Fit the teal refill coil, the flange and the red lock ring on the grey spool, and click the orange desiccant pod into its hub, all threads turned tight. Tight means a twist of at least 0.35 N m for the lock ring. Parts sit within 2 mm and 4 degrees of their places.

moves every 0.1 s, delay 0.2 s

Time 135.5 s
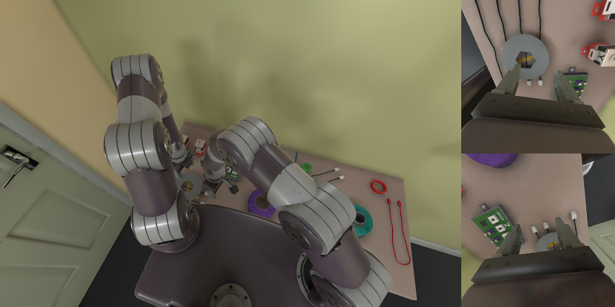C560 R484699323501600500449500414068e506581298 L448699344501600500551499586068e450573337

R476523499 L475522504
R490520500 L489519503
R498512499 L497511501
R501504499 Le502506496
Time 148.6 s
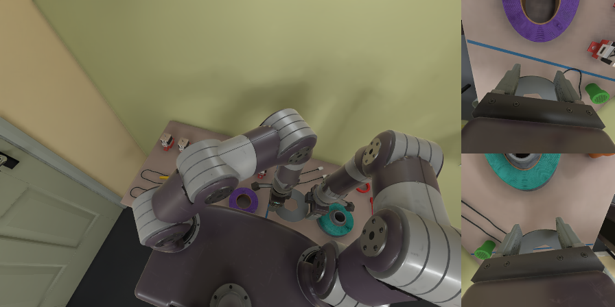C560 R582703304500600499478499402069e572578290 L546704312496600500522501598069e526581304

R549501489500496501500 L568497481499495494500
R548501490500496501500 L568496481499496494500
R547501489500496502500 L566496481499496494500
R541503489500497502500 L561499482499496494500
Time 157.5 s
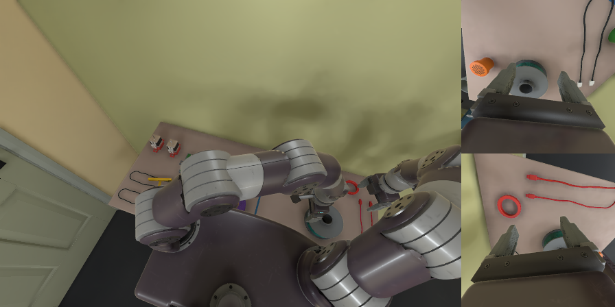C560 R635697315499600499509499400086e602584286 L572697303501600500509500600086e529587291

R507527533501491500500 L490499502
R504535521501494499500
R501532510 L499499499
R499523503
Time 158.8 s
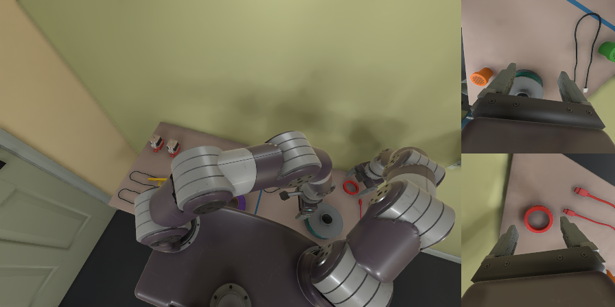C560 R639715333500600500526500403086e604608298 L565697305500600500509500600086e526583293

R499517499
R499513500
R499508499
hold
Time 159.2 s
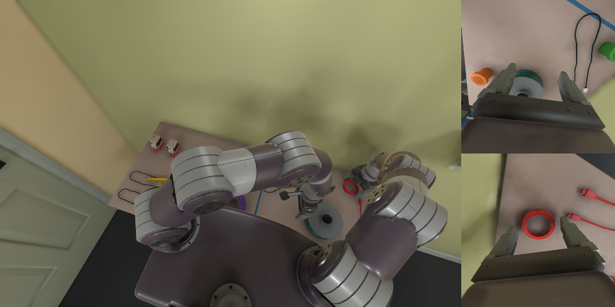C560 R639722333499600500526500403086e604614298 L565697305500600500509500600086e526583293

hold
hold
R498499500
R499499500500500500468 L499499499500500500460
L499499499500500500460
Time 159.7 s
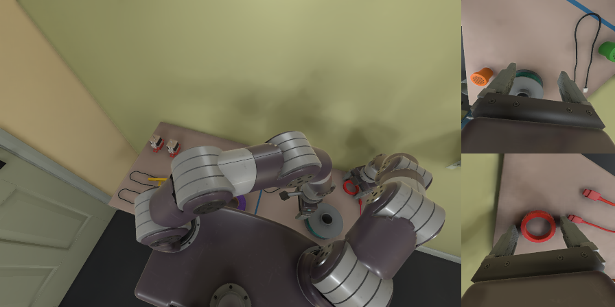C560 R639723333500600500526500403086e604616298 L565697305501600500509500600086e526583293

L498499499500500500460
L498500500500500500473
hold
L499499499
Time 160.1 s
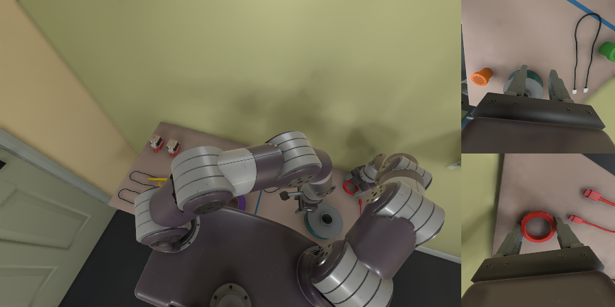C560 R639723333500600500526500403067e604617298 L565697305500600500509500600044e526583293

R498497499
R498490499 L501499499501504498500
R499479499 L504500500502508495500
R498466499 L507501500504514491500
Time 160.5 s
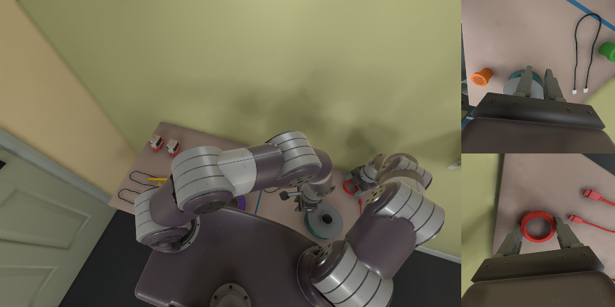C560 R639723333500600500526500403067e604616298 L565697305500600500509500600026e526583293

R495456496499499500500 L510502500506520489500
R485457487499497500500 L511502500507523487500
R475464478500494500500 L512502500508523487500
R465479469500492501500 L512502500509522488500
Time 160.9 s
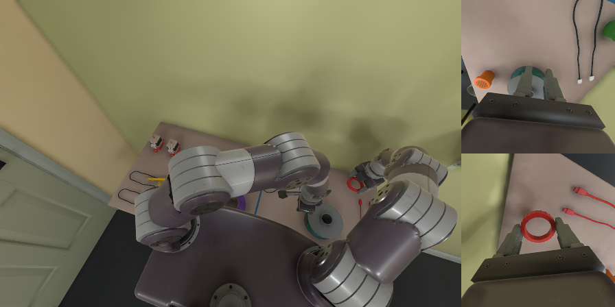C560 R638711333500600500526500403067e603604298 L568698305511599504528493596026e525583292

R459490464499491501500 L513501499510522488500
R456498461499490501500 L512501499510522488500
R456499461499490501500 L510501500511521488500
R456499461499490501500 L507502499512520489500
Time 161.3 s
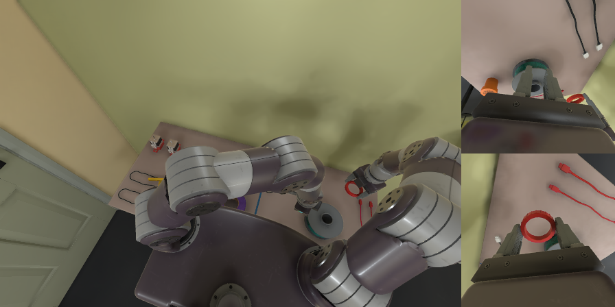C560 R626701322501600501536501407067e597587292 L574699305530595509555475580026e524584291

R456499462499490500500 L503502498511519489500
R457501462500490500500 L501503496510519489500
R461504465500491501500 L499503495509519489500
R473508475499494501500 L496504494509519490500e499510506
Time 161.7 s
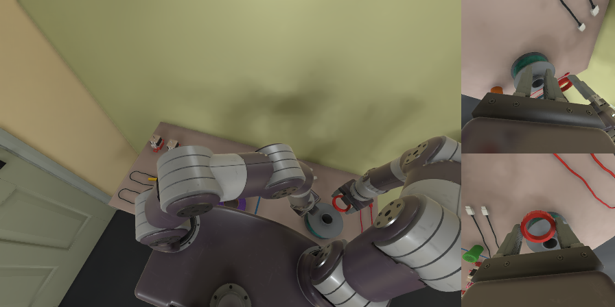C560 R610701308500600500547500412067e590579287 L578700305546588512569457559026e520589290

R483511485499496500500 L494505493508519490500e500510507
R492508494 L493505493507518489500
L492505493507518489500
L492504492508518488500
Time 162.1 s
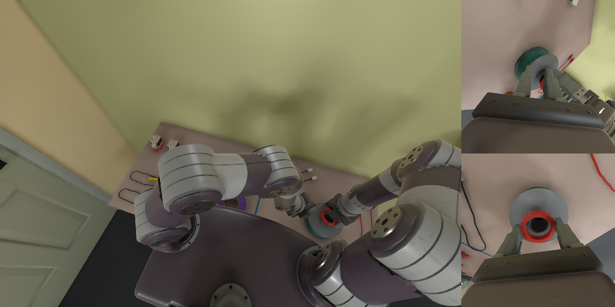C559 R597704296500600500556500417067e587579286 L578702303561579508573440531026e519593292

L492505491507518489500
R499499499 L493503493505514491500
L494503495504510493500
L497501497502505496500
